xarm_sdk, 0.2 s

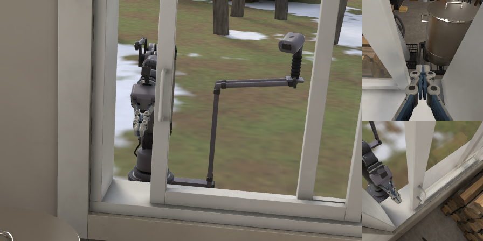R 591 30 1264, 87 0 -50, 0 -100 0, 0. Camera 2066 234 1738, -96 -6 -29, -8 99 6
arm.set_servo_cartesian([591.4, 30.4, 1263.8, 179.8, -59.9, 0.1])
arm.set_gripper_position(0)

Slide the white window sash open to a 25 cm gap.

arm.set_servo_cartesian([610.7, 31.9, 1263.8, 179.8, -59.9, 0.2])
